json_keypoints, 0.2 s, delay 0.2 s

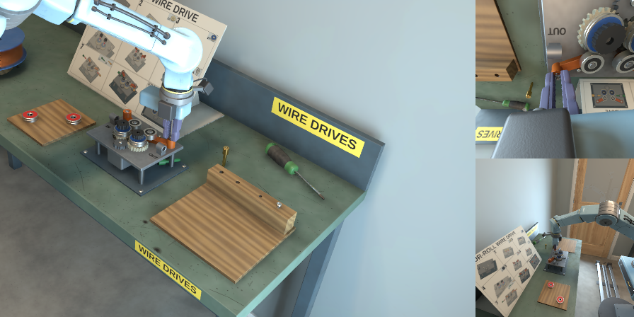R 679 -8 89, -1 0 -100, -21 98 0, 9. Base. Camera -2 -619 707, 68 44 -59, 62 -77 14
{"arm": {"points": [680.4, -7.9, 208.5, 682.3, -22.7, 88.5, 676.1, 6.0, 88.5]}, "base": [0.0, 0.0, 0.000]}

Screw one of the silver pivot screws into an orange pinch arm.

{"arm": {"points": [676.9, -7.6, 206.5, 671.6, -18.1, 86.6, 679.5, 0.3, 86.3]}}
